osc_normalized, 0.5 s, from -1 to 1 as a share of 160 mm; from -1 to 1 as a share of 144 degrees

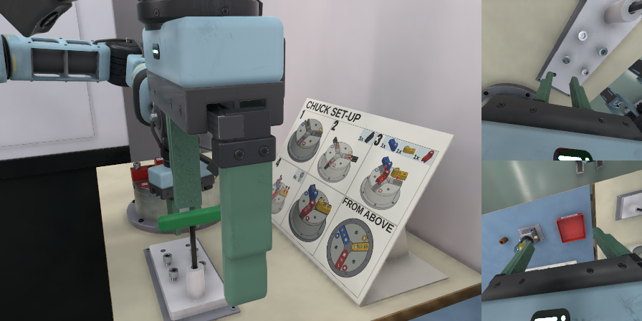R 312 -388 300, 0 0 -100, 0 100 0, 110. L 383 43 79, 0 0 -100, -94 -35 0, 32. Base. Camera 255 -598 413, 34 89 -31, 93 -36 -2

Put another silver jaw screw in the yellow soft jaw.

[0.000, 0.000, 0.000, 0.000, 0.000, 0.000, -1.00, 0.036, -0.156, -0.051, -0.002, -0.003, 0.156, 0.41, 0.000, 0.000, 0.000]
